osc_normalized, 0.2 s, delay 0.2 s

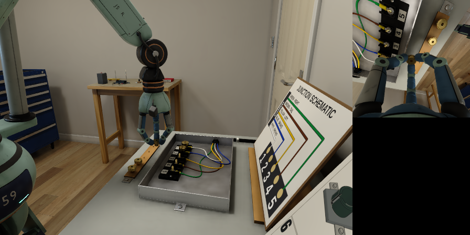R 392 236 71, 0 0 -100, -98 19 0, 17, tips 0 -17 147, 15 9 146, -13 8 147. Base. Camera 622 -348 343, -26 91 -31, 96 26 -3

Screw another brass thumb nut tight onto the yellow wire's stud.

[0.128, 0.009, -0.013, 0.009, -0.004, 0.222, 0.98, 0.000, 0.013, -0.006, -0.006, -0.006, -0.007, 0.012, -0.006, -0.006, 0.000, 0.000, 0.000]
